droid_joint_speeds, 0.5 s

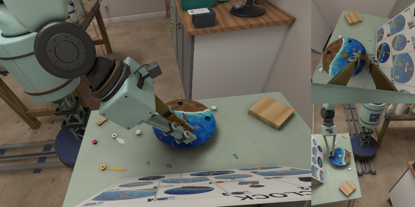R joints 52 50 112 100 29 32, 679 -557 93, 60 1 -80, 3 -100 0, 16. Torso joints 231. Camera 631 -840 493, -5 71 -70, 99 -3 -11

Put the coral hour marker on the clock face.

[0.00, 0.02, 0.00, 0.04, 0.00, -0.04, 0.93, 0.000]
